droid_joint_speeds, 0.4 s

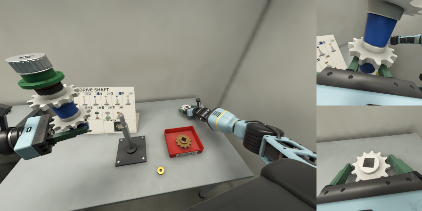R joints 80 40 -77 46 -132 2 29, 744 -437 757, 88 6 -47, 8 -100 2, 110. L joints 81 67 -57 120 -41 32 -61, 469 141 1073, 24 -96 -16, -97 -24 0, 44. Torso joints 417. Base. Head -17 40. Camera 190 -25 1333, 73 -23 -64, -29 -96 0

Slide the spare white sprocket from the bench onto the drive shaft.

[0.00, 0.00, -0.01, 0.00, 0.01, 0.00, 0.00, 0.36, 0.00, 0.00, 0.00, 0.00, 0.00, 0.00, 0.00, 0.69, 0.000, 0.000, 0.000, 0.000, 0.00, 0.00]
